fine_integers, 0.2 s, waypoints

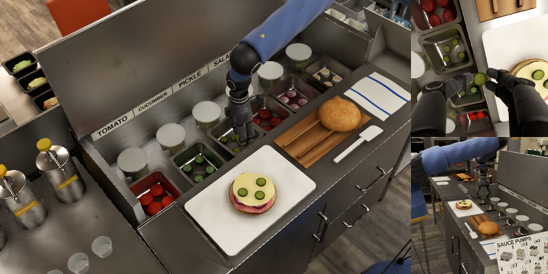R 816 70 221, -1 0 -100, -81 59 1, 26, tips 0 -25 176, 15 23 177, -15 24 178. Base. Camera 341 898 1369, 39 -51 -77, -84 -53 -7
81644,7016,22131,14221,-27944,-43,2646,0,-2535,17620,1517,2320,17739,-1517,2404,17775,0,0,0

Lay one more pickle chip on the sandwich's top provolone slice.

78634,11357,22207,15544,-27224,-58,2465,0,-2384,17537,1517,2397,17751,-1517,2284,17787,-3,-1,3
